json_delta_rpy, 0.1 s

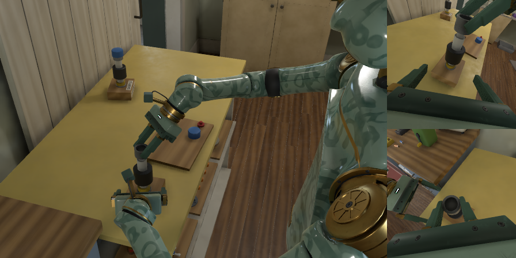R 577 -90 198, 48 53 -70, 74 -67 0, 38. L 545 -7 118, 34 -80 -50, -92 -39 0, 110. Base. Camera 183 651 894, 25 -76 -60, -95 -32 2

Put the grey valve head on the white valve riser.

{"right": {"position": {"x": -0.4, "y": 0.3, "z": -2.8}, "grip": 0.00}}
